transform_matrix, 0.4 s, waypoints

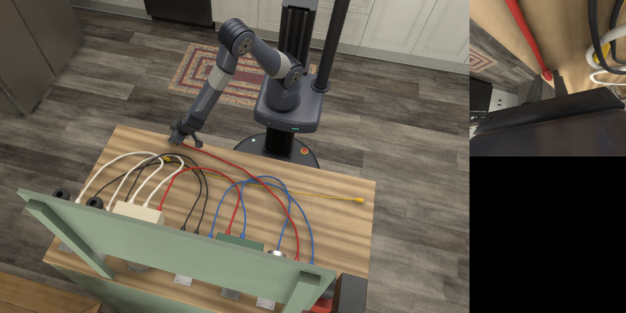R 369 -397 23, -9 -54 -84, 99 -16 -1, 24. Base. Camera 1177 99 1288, -52 -15 -84, -26 97 -1
matrix: 0.130 0.987 -0.093 0.369 0.825 -0.160 -0.541 -0.397 -0.549 -0.007 -0.836 0.023; gripper: 0.024
base: 0.000 0.000 0.000

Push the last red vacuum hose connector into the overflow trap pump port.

matrix: 0.131 0.987 -0.092 0.369 0.825 -0.160 -0.541 -0.397 -0.549 -0.005 -0.836 0.015
